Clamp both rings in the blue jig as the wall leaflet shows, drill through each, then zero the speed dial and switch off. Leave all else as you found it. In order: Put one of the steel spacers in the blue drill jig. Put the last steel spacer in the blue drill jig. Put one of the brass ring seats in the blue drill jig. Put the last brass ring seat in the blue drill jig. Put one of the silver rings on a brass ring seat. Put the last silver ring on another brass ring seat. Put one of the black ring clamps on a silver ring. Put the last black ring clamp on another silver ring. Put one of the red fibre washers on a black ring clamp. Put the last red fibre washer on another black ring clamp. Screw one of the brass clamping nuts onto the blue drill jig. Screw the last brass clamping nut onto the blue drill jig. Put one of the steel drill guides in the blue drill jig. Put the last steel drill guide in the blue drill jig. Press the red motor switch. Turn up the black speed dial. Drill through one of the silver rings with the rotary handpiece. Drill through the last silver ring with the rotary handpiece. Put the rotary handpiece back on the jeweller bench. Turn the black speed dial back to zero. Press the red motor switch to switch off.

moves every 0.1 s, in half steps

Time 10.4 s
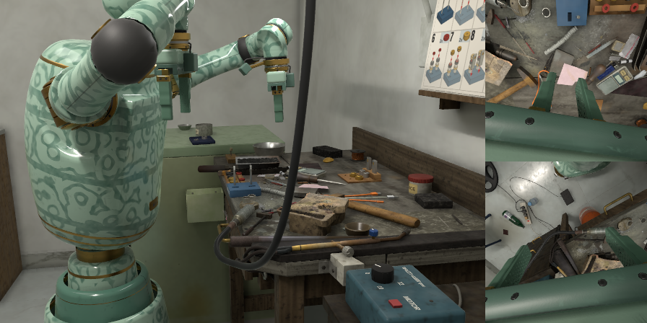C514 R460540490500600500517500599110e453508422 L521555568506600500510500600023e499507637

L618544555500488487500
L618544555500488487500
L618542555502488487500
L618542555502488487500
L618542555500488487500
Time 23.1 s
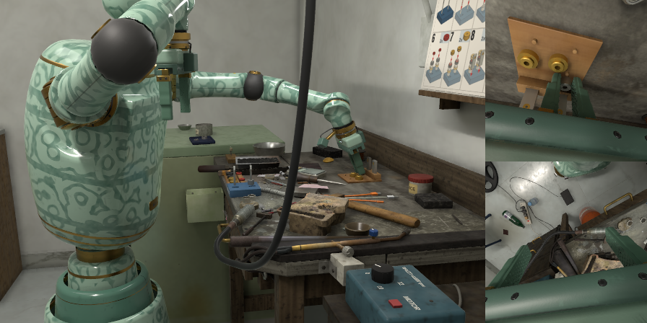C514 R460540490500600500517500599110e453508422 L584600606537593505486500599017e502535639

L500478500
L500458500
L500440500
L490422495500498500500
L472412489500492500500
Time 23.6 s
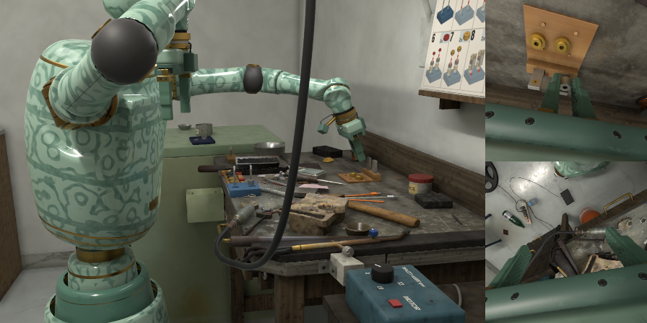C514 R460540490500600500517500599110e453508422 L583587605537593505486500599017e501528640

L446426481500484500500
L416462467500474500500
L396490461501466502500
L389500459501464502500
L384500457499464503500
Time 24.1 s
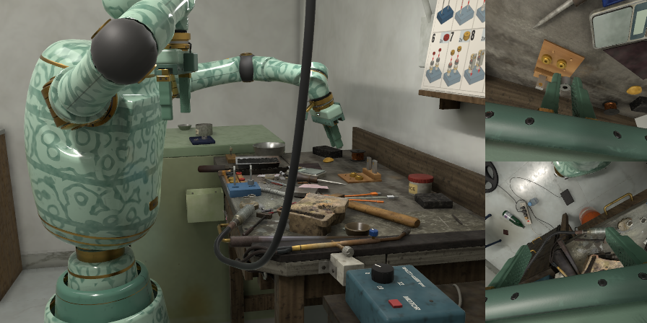C514 R460540490500600500517500599110e453508422 L561578597535592514462500592017e497520646

L384500457499464503500e502496495
L387500458501464502500
L388500456501464502500
L386498456500464500500
L386498456500466500500
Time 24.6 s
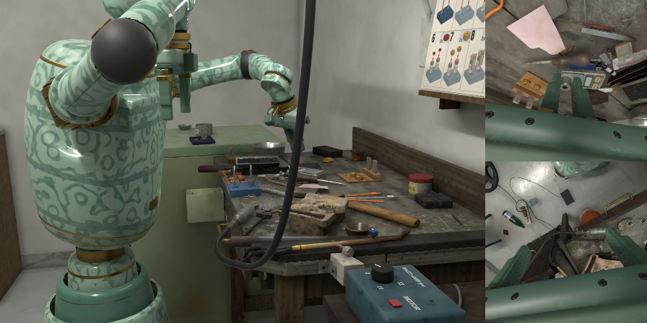C514 R460540490500600500517500599110e453508422 L530577585529593525434501575017e499518641

L384500457501466502500
L386500456501464502500
L388500456499464503500
L386500456499466503500
L399500462501468502500
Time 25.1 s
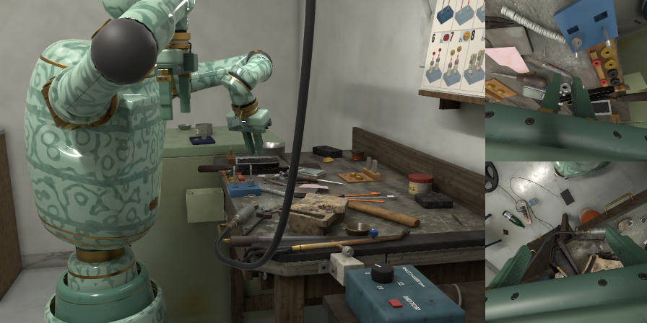C514 R460540490500600500517500599110e453508422 L500577572519593532413501550017e506519625

L419502470501472502500
L444508480501482502500
L466518489500492500500
L483520494
hold
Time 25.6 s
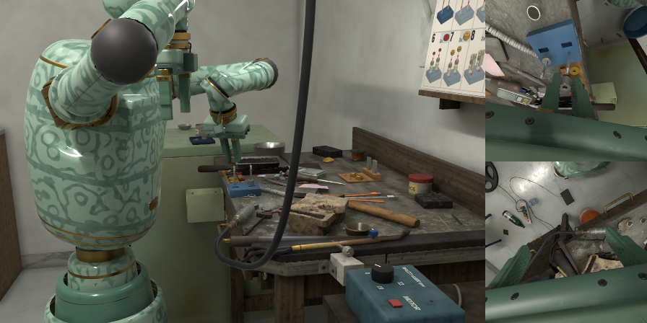C514 R460540490500600500517500599110e453508422 L487581567514593535407500537017e509525614

hold
L500500500
hold
L500502500
L498508501
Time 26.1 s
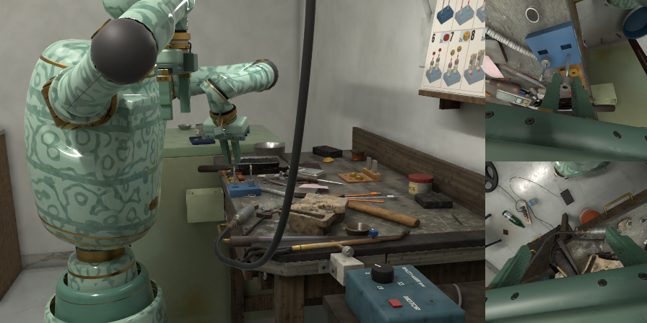C514 R460540490500600500517500599110e453508422 L487581567514593535407500537017e509525614

L498514501
L498516501
L500516500
L500512500
L500506500
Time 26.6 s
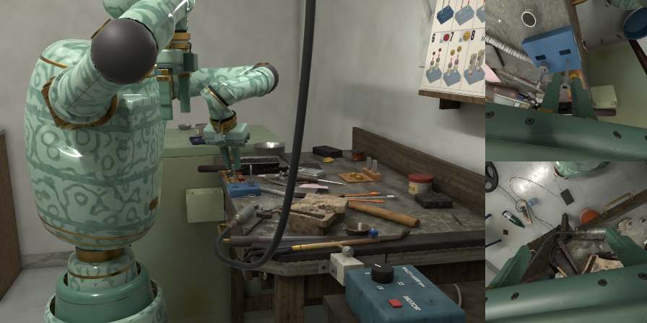C514 R460540490500600500517500599110e453508422 L487585567514593535407500537017e509528613

L497504499
L498504501
L500504500
L500508500
L498520501
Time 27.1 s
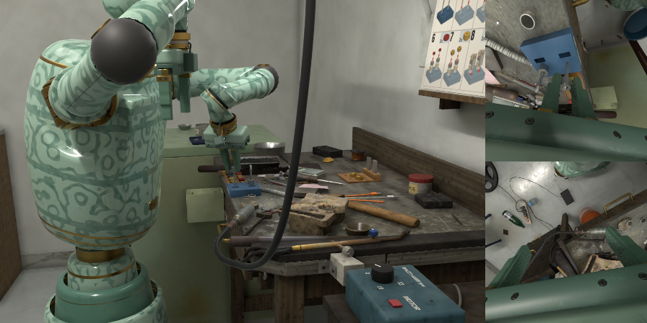C514 R460540490500600500517500599110e453508422 L487588567514593535407500537017e509529613

L498528501
L498530501
L499528498
L498526501e499510498
L498520501e500502500
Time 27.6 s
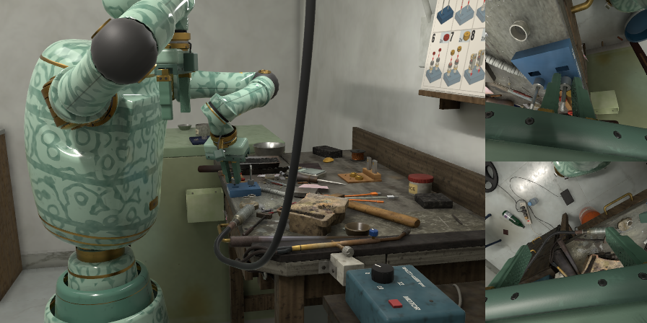C514 R460540490500600500517500599110e453508422 L487596567514593535407500537017e509533613

L498512501e500498500
L500506500e502494499
L499502498
hold
L500502500498500501500
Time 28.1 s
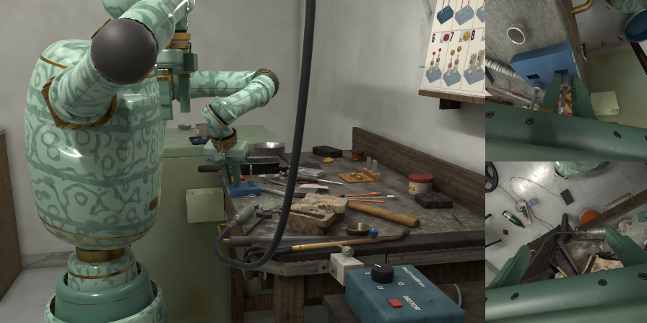C514 R460540490500600500517500599110e453508422 L487597567514592535407500537017e510533612

hold
hold
L500500500500500500500
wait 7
L500500500500500500510
L500500500500500500508
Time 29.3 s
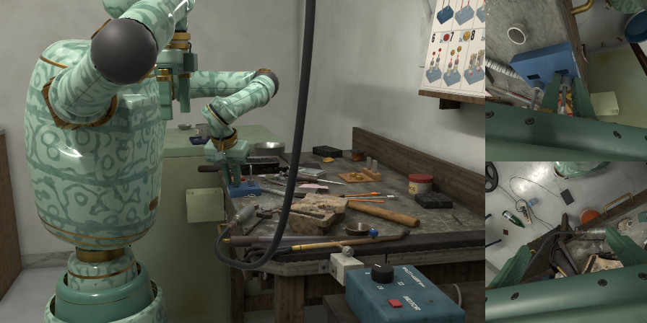C514 R460540490500600500517500599110e453508422 L487597567514593535407500537027e510533612

hold
L498498501
L498494501
L498482501
L500462500
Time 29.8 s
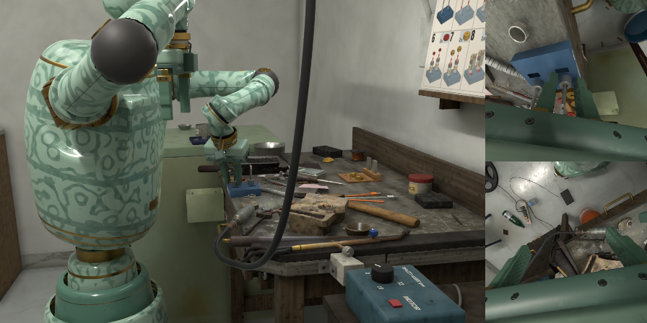C514 R460540490500600500517500599110e453508422 L487595567514593535407500537025e510532612

L500432500
L510416505498498501508
L547432517494492502500
L583460529490486502500
L605482538488482502500e476492587
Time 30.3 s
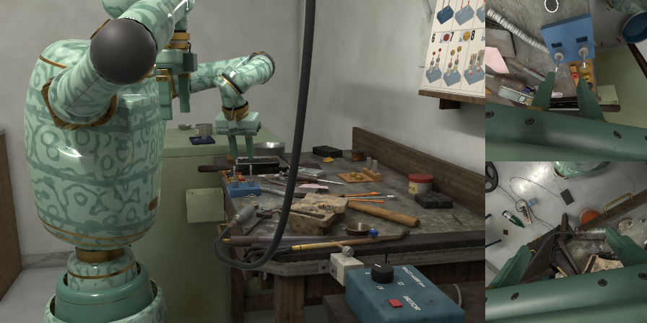C514 R460540490500600500517500599110e453508422 L496579571511594531405501532033e507519624

L612496540487482500500e476508581
L613502542487482500500
L615502541487482500500
L615502541487482500500
L613502542487482500500
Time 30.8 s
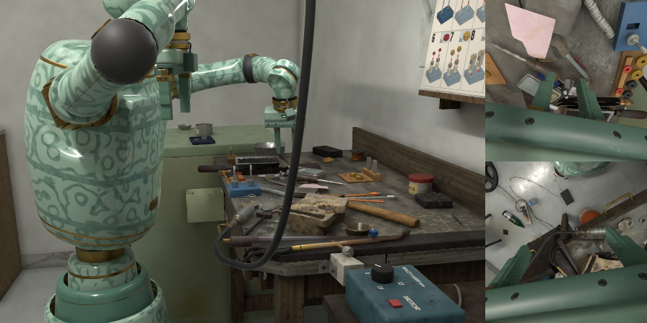C514 R460540490500600500517500599110e453508422 L527578582504598520401501515033e501521639

L616502543487480498500
L615502541487480498500
L615502541487482498500
L615502541487482500500
L610502539487482500500
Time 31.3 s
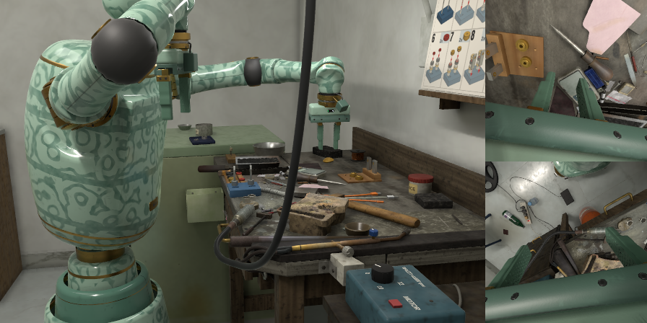C514 R460540490500600500517500599110e453508422 L559578593500600507400500496033e503524636

L602506535487482498500
L580530528490486497500
L554556519495492498500
L528558511
L510544503
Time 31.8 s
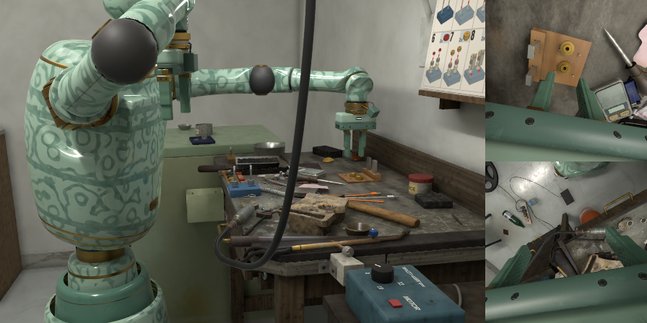C514 R460540490500600500517500599110e453508422 L577587600499600499401499486033e508530622

L503526501
hold
hold
hold
L497512499
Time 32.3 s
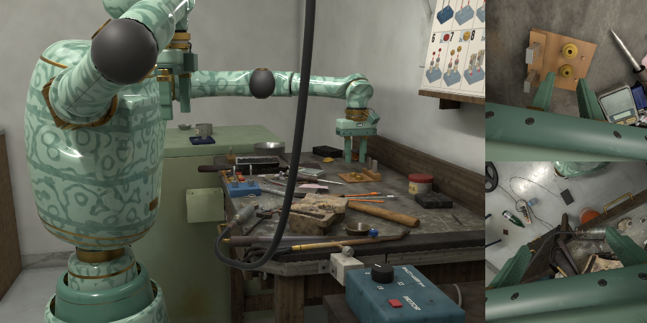C514 R460540490500600500517500599110e453508422 L578591600500600500401500486033e508532621

L497526499
L498532501
L498528501
L497524499
L497518499
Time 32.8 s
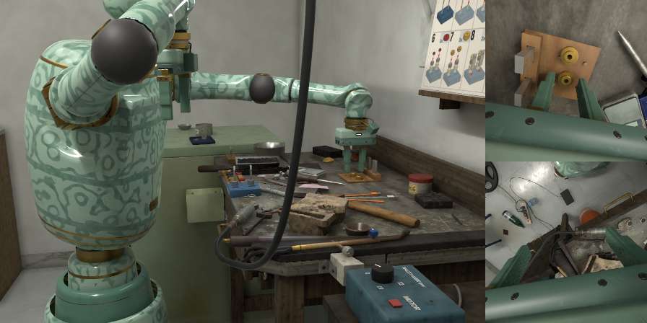C514 R460540490500600500517500599110e453508422 L577598600500600500401500486033e508536621

L498516501
L501514502
L500508500
L497502499502500499482
L498498501
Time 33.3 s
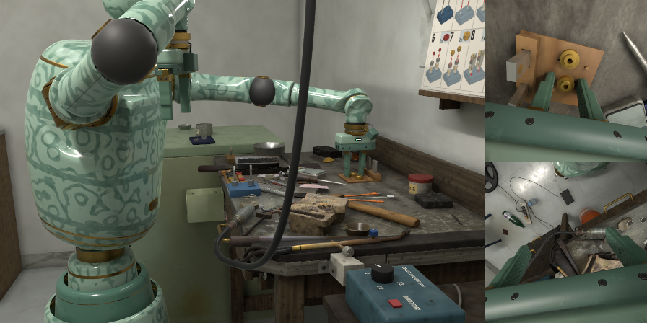C514 R460540490500600500517500599110e453508422 L577602600500600500401500486025e508538620

L501498502500500500500
L500498500
L497496499
L498484501
L500466500500500500490
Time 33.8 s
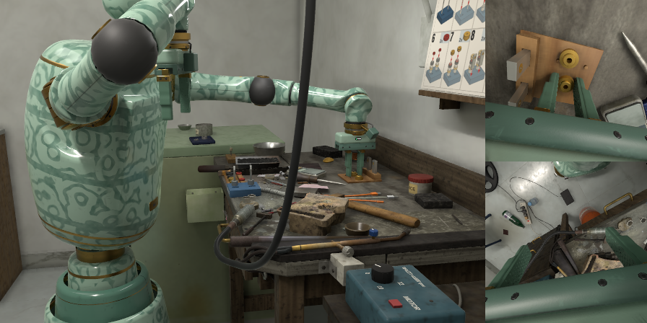C514 R460540490500600500517500599110e453508422 L577600600500600500401500486023e508537621

L500442500
L496422499500502500500
L478412493500512500500
L456416484500524500500
L429450475499538503500e477476566
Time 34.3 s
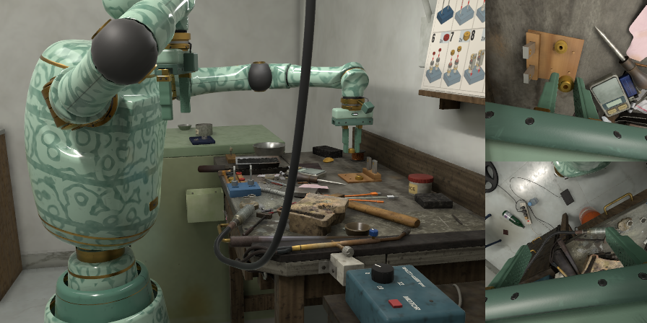C514 R460540490500600500517500599110e453508422 L573580598501600500400501495023e506526628

L407482466499552503500
L397498463499556503500
L395498462499558504500
L395498462499558504500
L395500462499558503500
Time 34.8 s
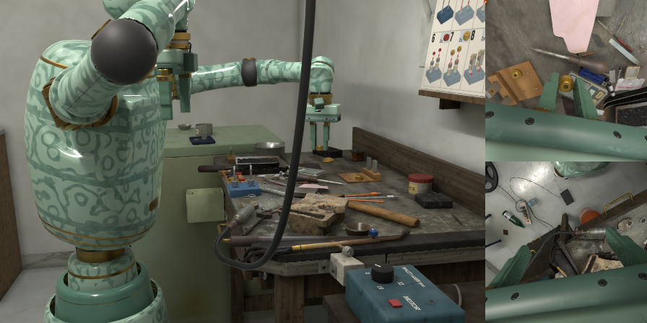C514 R460540490500600500517500599110e453508422 L546578588501600500411501545023e499524644

L395500464499558503500
L397500463499558503500
L396500461499558504500
L396498459499558504500
L396498461499558503500
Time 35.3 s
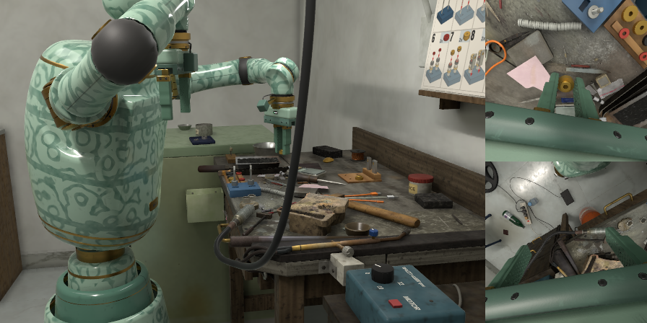C514 R460540490500600500517500599110e453508422 L518578578500600500448500585023e497523647

L400500464499556503500
L416502469499550503500
L436504476499540503500
L460514485499522503500
L478524491
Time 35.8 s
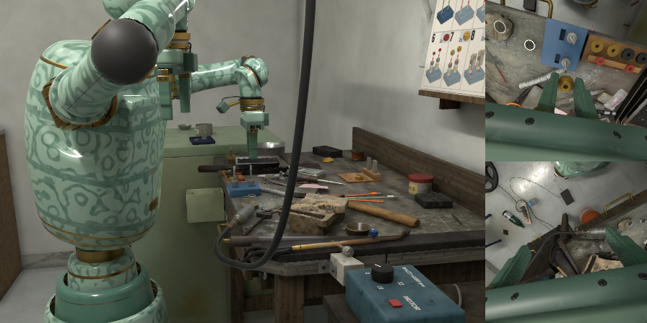C514 R460540490500600500517500599110e453508422 L499580570500600500485500599023e499523643

L490518497500502500500
hold
hold
L497504499
L497512499
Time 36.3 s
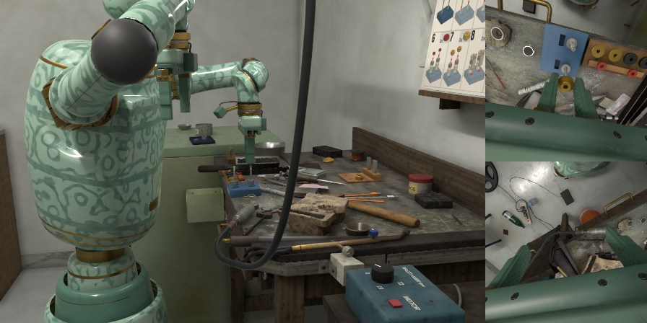C514 R460540490500600500517500599110e453508422 L498583570500600500486500599023e500524642

L498516501
L498516501
L498514501
L500508500
L500504500
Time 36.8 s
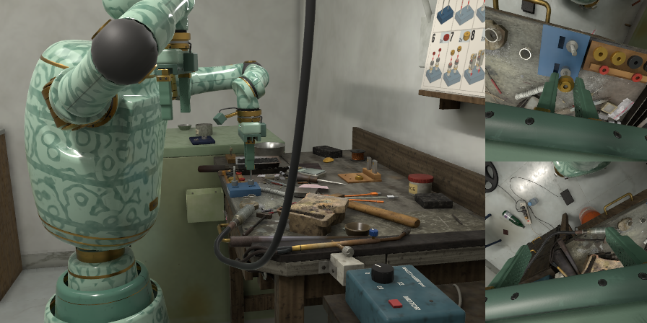C514 R460540490500600500517500599110e453508422 L498587570500600500486500599023e500527642

L498502501
L498504501
L498506501
L500514500
L498524501
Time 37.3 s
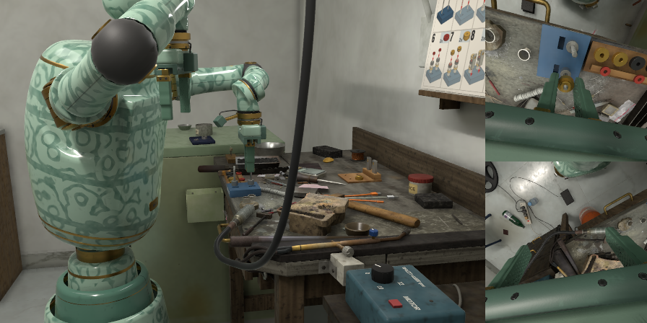C514 R460540490500600500517500599110e453508422 L498589570500600500486500599023e500528642

L498526501
L498524501
L498516501
L498510501
hold
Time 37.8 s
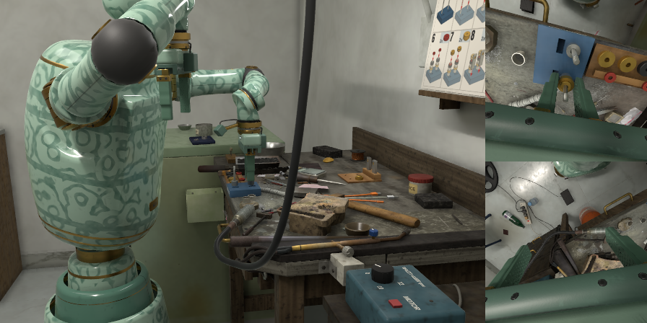C514 R460540490500600500517500599110e453508422 L498594570500600500486500599023e500531642

hold
L497502499500500500510
L497502499500500500508
hold
hold
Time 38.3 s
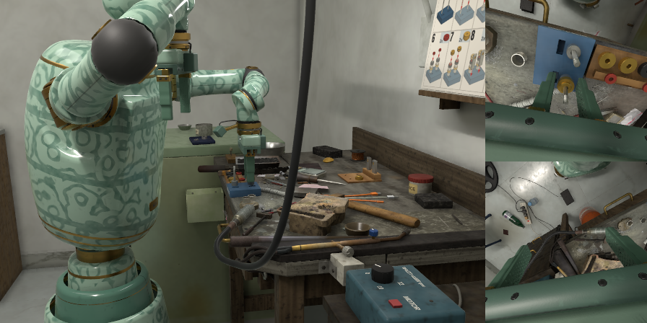C514 R460540490500600500517500599110e453508422 L498595570500600500485500599031e500531642

L500496500
L500480500
L503458501
L512430504
L531416508500498500503
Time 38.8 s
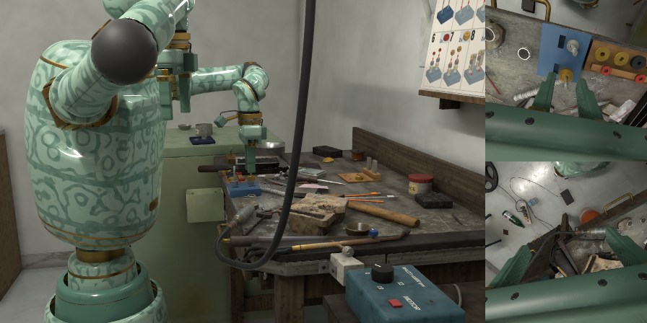C514 R460540490500600500517500599110e453508422 L499586570500600500486500599031e500526643

L570442517501492497500
L610478528502486495500
L627496534504482492500
L630500536504482492500
L632502535504484492500
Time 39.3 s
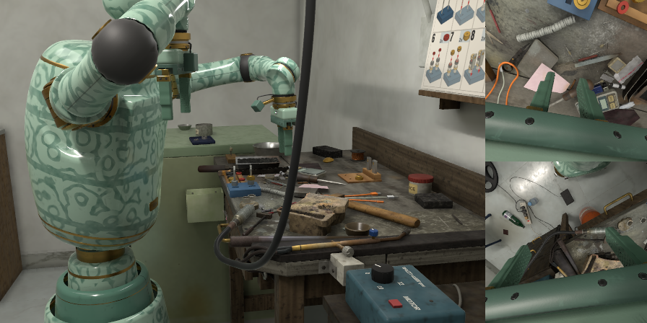C514 R460540490500600500517500599110e453508422 L527578578504600502473499596034e498520644

L631502533504484492500
L634500534503484490500
L634500534503484490500
L632502535503484490500
L627506534503486490500
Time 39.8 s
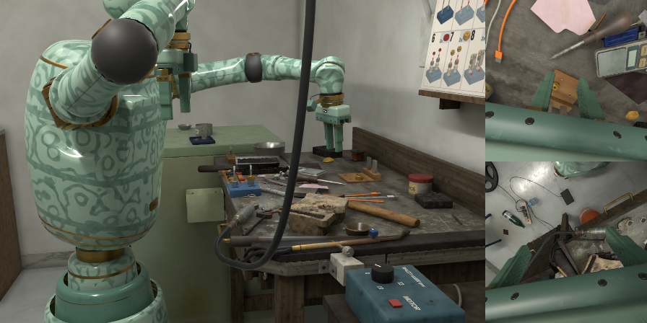C514 R460540490500600500517500599110e453508422 L563578587509599505459500591034e504521633

L602530529502488493500
L571554519502492493500
L536558510502496495500
L512546504
L501524502
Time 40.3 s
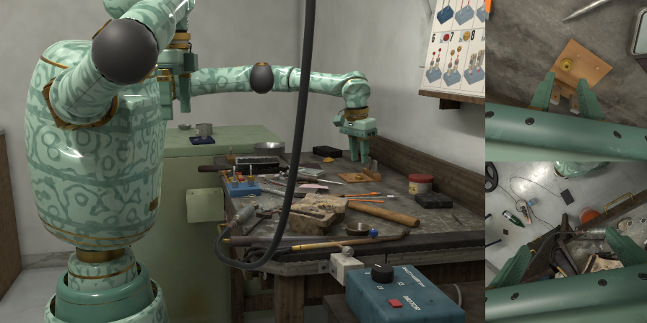C514 R460540490500600500517500599110e453508422 L579589592511599506453500588034e508528621

L500508500
hold
hold
L497512499
L497526499
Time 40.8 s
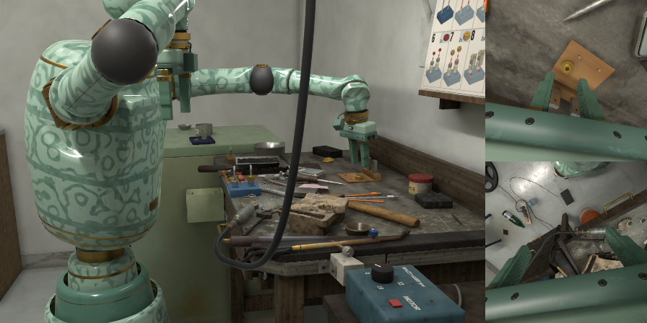C514 R460540490500600500517500599110e453508422 L579592592512599506453500588034e508530621

L497530499
L497528499
L498522501
L498518501
L498518501
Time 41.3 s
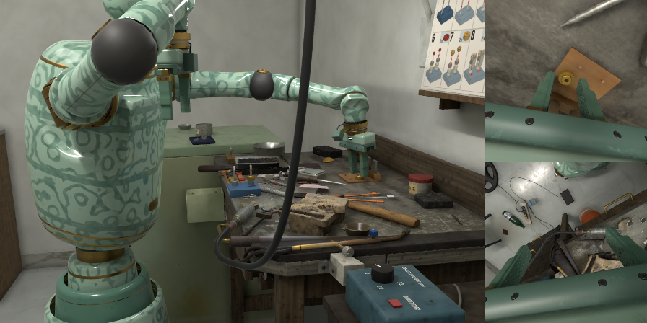C514 R460540490500600500517500599110e453508422 L579599592512599506453500588034e508534620

L500514500
L500508500
L498502501500500500481
hold
hold
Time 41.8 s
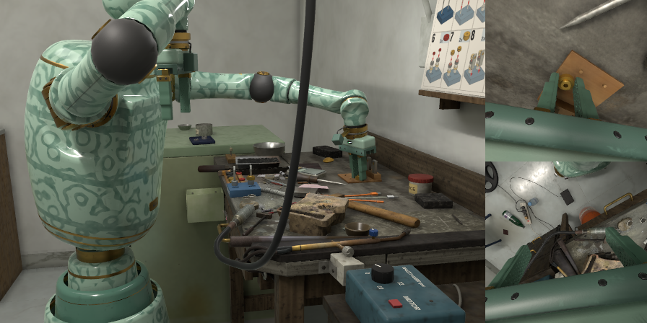C514 R460540490500600500517500599110e453508422 L579601592512599506453500588022e508535620

L500498500
L500496500500500500492
L500484500
L498466501
L498444501
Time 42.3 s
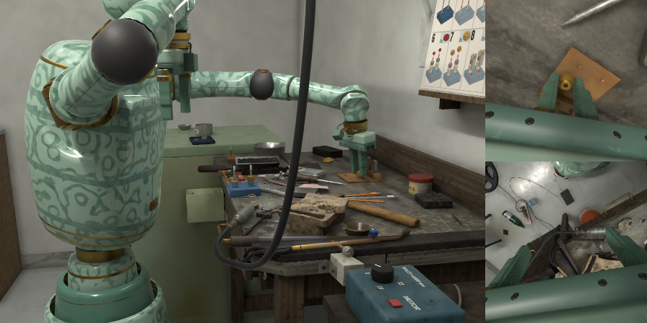C514 R460540490500600500517500599110e453508422 L579596592512599506453500588022e508533621

L496424499500498500500
L476412494500492500500e494456524
L453416487500484500500
R498498501 L420448480500474500500
L393482475501466502500
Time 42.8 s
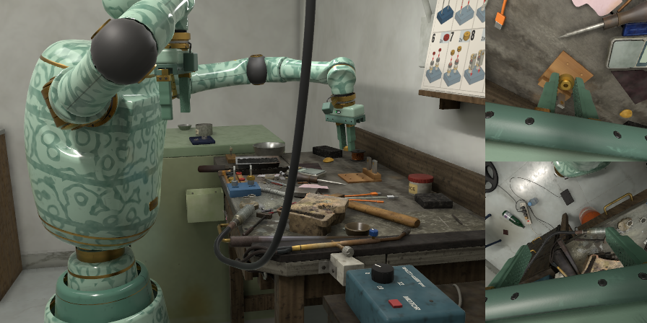C514 R460540490500600500517500599110e453508422 L566578588512599508440501580022e505522629

L380498474501462502500
L377500472499460503500
L377500472499460503500
L376500470499460503500
L378500470501460502500
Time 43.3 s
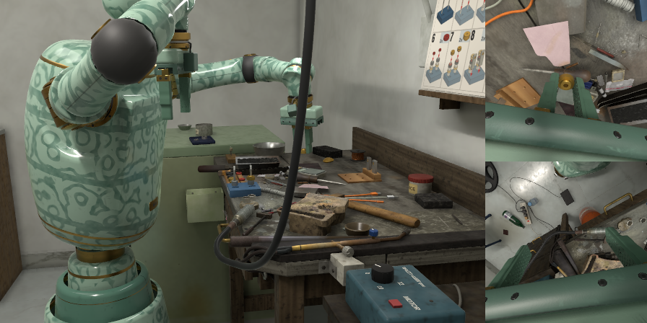C514 R460540490500600500517500599110e453508422 L533578580508599512415501553022e501521640

L378498470501460502500
L376498470499460503500e504520494
L376500470499460503500
L381500471501462502500
L385500471501462502500
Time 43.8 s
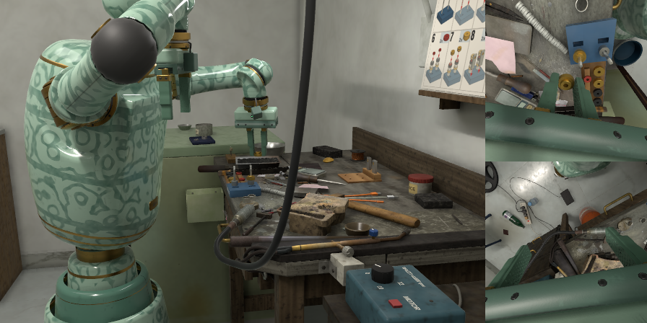C514 R460540490500600500517500599110e453508422 L501578572504599514402501519022e502525638

L404502477499466503500
L428504484499474503500
L455514489501486502500
L476524494
L489518498
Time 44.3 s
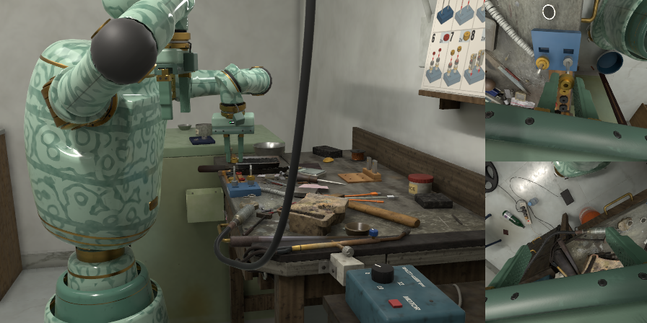C514 R460540490500600500517500599110e453508422 L487582568501599515400500503022e505531631

hold
hold
hold
L500504500
L500510500
L499516498
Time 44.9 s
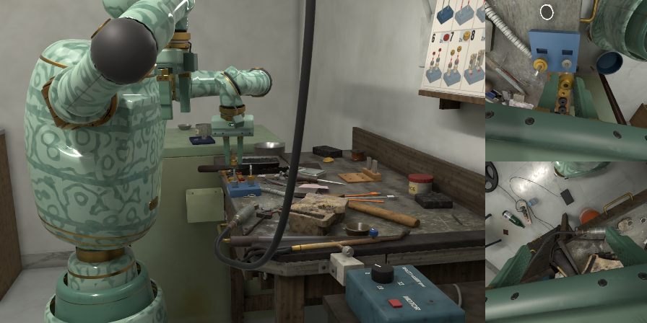C514 R460540490500600500517500599110e453508422 L487583568500599514400500503022e505532631

L499518498
L500514500
L498510501
hold
L500502500
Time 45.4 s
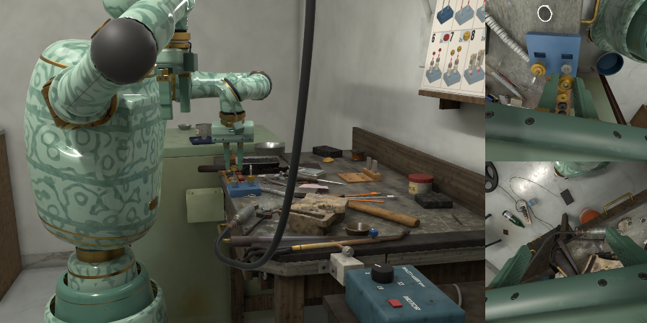C514 R460540490500600500517500599110e453508422 L487587568501599514400500503022e505534630

L500502500
L500506500
L498518501
L498528501
L500526500
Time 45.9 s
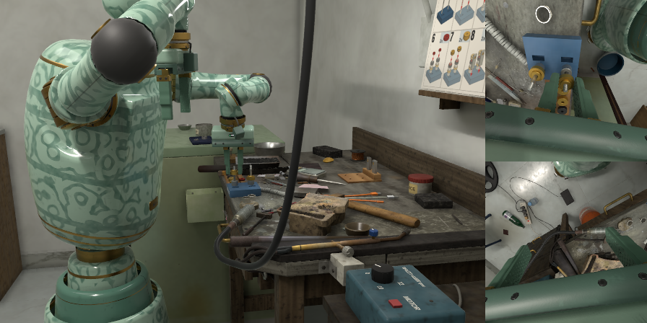C514 R460540490500600500517500599110e453508422 L487590568500599514400500503022e505536630

L498522501
L498516501
L500510500500500500504
hold
hold
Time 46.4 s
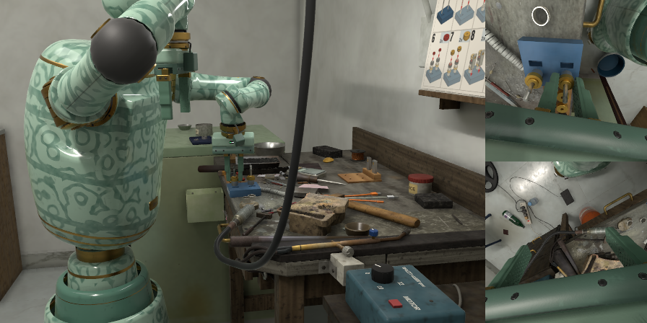C514 R460540490500600500517500599110e453508422 L487594568500599514400500503022e505539631

hold
hold
L500502500500500500510
hold
hold
hold
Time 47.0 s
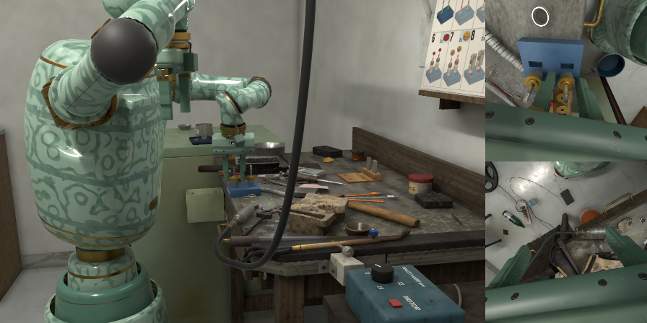C514 R460540490500600500517500599110e453508422 L487595568500599514400500503032e505539631

L498490501
L498474501
L500452500e503480501
L501430502
L510416522498500501500
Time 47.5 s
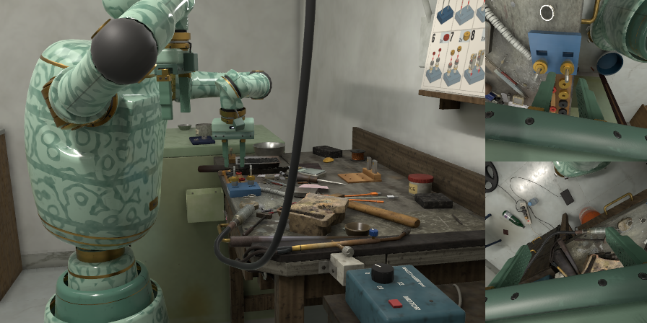C514 R460540490500600500517500599110e453508422 L488582569501599514400500504032e505534631

L525418551492500501500
L536424574489498500500
L542430587487498500500
L542438585490500502500
L536448576492500501500
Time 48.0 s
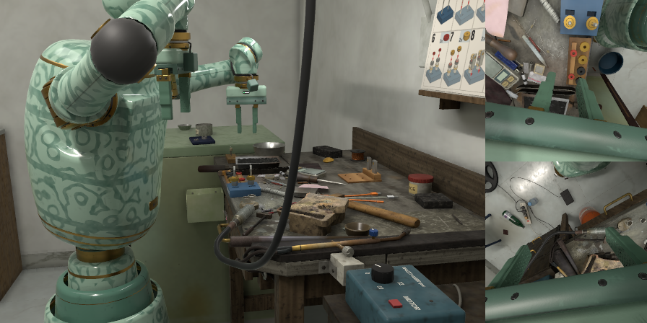C514 R460540490500600500517500599110e453508422 L497563589500600503400500503032e490523656

L528458560494500500500
L519472542496500501500
L511484524498500501500
L505494509
hold
